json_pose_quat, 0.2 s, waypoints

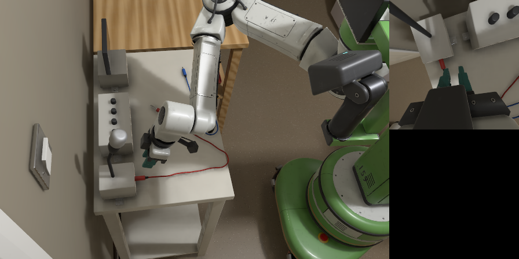R 819 44 88, 32 -1 -95, -3 -100 0, 22. Base. Camera 792 548 1024, -10 -54 -84, -99 8 7
{"arm": {"position": [0.819, 0.044, 0.088], "rotation": [0.001, 0.986, -0.015, 0.165], "gripper": 0.022}, "base": [0.000, 0.000, 0.000]}

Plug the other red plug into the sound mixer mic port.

{"arm": {"position": [0.790, -0.074, 0.079], "rotation": [0.029, 0.969, -0.190, 0.158], "gripper": 0.026}}
